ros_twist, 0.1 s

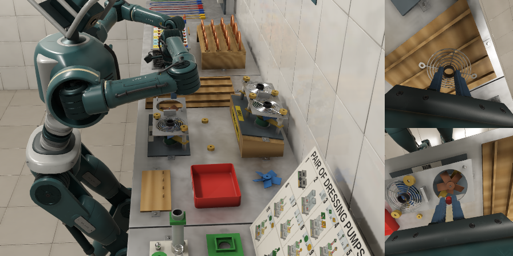R 347 74 131, 2 -1 -100, 6 100 -1, 15. L 375 329 92, -1 1 -100, -66 75 1, 27. Base. Camera 223 -1543 942, 10 86 -51, 99 -12 0

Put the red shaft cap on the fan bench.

right_twist: {linear: {x: 0.206, y: -0.121, z: 0.001}, angular: {x: -0.04, y: 0.01, z: 0.00}}
right_gripper: {position: 0.000}
left_twist: {linear: {x: 0.000, y: 0.000, z: 0.000}, angular: {x: 0.00, y: 0.00, z: 0.00}}
left_gripper: {position: 0.000}
cmd_vel: {linear: {x: 0.000, y: 0.000}, angular: {z: 0.00}}
